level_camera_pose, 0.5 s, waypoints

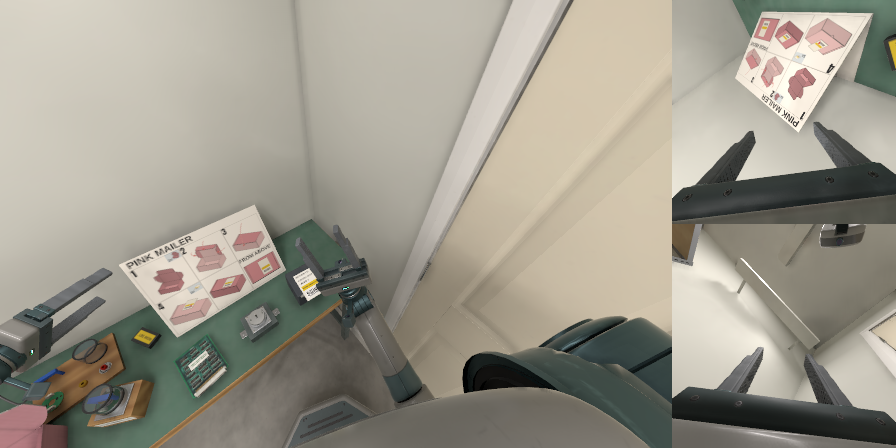R -36 363 306, -39 -91 12, 92 -39 8, 75. L -584 513 269, 8 32 94, -57 79 -23, 107. Base. Head -18 46. Camera 1636, 0 72 69, 100 0 0
R491591326461409512592461508075 L354628317508532594443579477107 B500500500 E500500

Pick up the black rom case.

R506609344461428557591479536075 L343649310476553581479579443107
